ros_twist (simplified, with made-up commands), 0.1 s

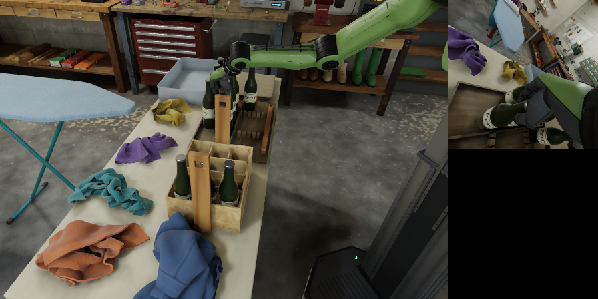R 493 -575 215, -21 -12 -97, 51 -86 0, 21, tips 15 27 124, 25 64 126, 7 63 125, -10 41 62. Base. Camera 815 434 773, -25 -75 -61, -95 31 1

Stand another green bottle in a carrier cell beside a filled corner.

twist: {linear: {x: 0.000, y: 0.000, z: 0.000}, angular: {x: 0.00, y: 0.00, z: 0.00}}
gripper: {position: 0.006}
thumb: {thumb_x: 0.000, thumb_y: 0.000, thumb_z: 0.000}
index: {index_x: 0.000, index_y: 0.000, index_z: 0.000}
middle: {middle_x: 0.000, middle_y: 0.000, middle_z: 0.000}
ring: {ring_x: 0.000, ring_y: 0.000, ring_z: -0.028}
cmd_vel: {linear: {x: 0.000, y: 0.000}, angular: {z: 0.00}}
